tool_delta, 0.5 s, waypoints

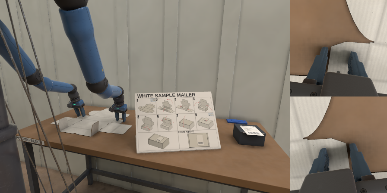R -176 429 1153, 2 96 26, 95 6 -30, 41. L -504 429 1264, 15 96 22, 94 -7 -34, 40. Base. Camera 1296, 0 22 98, 100 1 0

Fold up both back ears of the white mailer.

R503488486501500500499 L503512486500500500500 B500500500
